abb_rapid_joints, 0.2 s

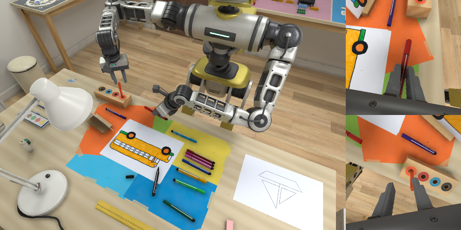R joints -36 84 36 127 -91 95 -2, 288 -372 174, -7 2 -100, 59 -80 -6, 33. L joints 43 4 -72 99 -127 68 -19, 314 -178 81, -3 -62 -78, -99 13 -6, 11. Torso joints 380. Base. Camera 840 168 777, -59 -29 -75, -44 90 -1
T_ROB_R: MoveAbsJ [-35.6,84.3,35.6,127.3,-90.5,95.5,-2.2], vmax, fine, tool0;
T_ROB_R: g_MoveTo 32.5;
T_ROB_L: MoveAbsJ [43.4,4.4,-72.2,98.9,-127.3,68.1,-18.8], vmax, fine, tool0;
T_ROB_L: g_MoveTo 11.1;
Set_torso [380.0];
Set_base [0.0,0.0,0.0];

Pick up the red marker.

T_ROB_R: MoveAbsJ [-32.4,71.6,39.5,130.6,-90.1,90.4,-6.6], vmax, fine, tool0;
T_ROB_L: MoveAbsJ [48.5,3.5,-69.0,94.2,-116.3,67.5,-33.5], vmax, fine, tool0;
T_ROB_L: g_MoveTo 0.1;
